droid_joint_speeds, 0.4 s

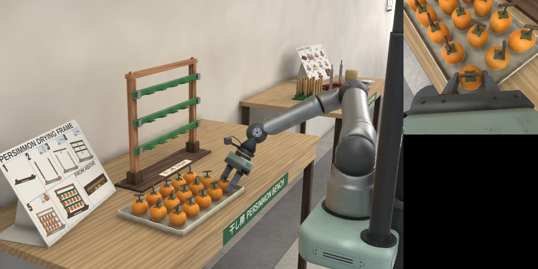R joints 80 72 71 119 -60 34 -36, 503 -91 30, 32 48 -82, 83 -56 0, 54. Torso joints 502. Base. Camera -226 1328 714, 48 -83 -29, -86 -50 0

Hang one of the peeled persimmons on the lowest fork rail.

[0.03, -0.05, 0.09, 0.01, 0.08, 0.06, -0.01, 0.54, 0.000, 0.000, 0.000, 0.000]
